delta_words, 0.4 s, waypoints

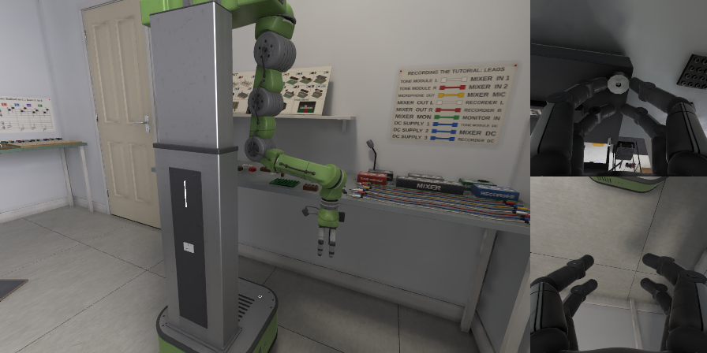R 223 447 781, 0 100 0, 23 0 97, 60, tips 18 -38 147, 18 38 147, -18 38 147, -18 -38 147. L -358 241 1540, -2 100 -7, 94 -1 -35, 24, tips 19 19 146, 18 -20 147, -18 -11 143, -18 10 143. Base. Camera 1107, 1 24 97, 100 -2 0

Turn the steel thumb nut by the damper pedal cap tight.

R right 0t500500500i500500500m500500500r500500500 L right 15 away 2 ccw 45 open 11t500506500i500495500m500488502r500512502 B500500500
